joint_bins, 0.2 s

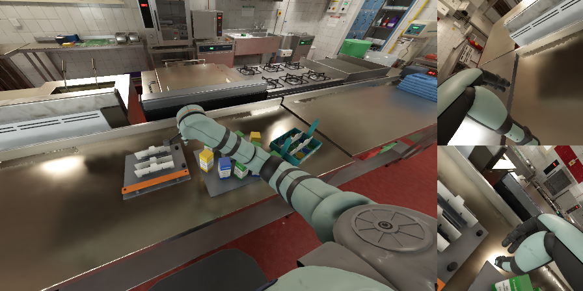R joints 53 24 -32 106 59 -120 88, 540 -73 176, 13 1 -99, 99 4 13, 16, tips 13 25 104, 18 54 105, 3 53 105. L joints 130 113 -112 111 -133 95 -148, 420 504 335, 0 0 -100, -77 -64 0, 81, tips 13 10 103, 18 -89 104, 3 -90 105. Torso joints 296. Base. Head -22 41. Camera 109 -30 567, 65 -28 -71, -37 -93 3

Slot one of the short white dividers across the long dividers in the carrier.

143 105 117 104 116 126 139 51 128 128 128 128 128 128 128 128 128 128 128 128 128 128 128 128 255 128 128 128 128 128 128 128 128 128 128 128 128 128 128 128
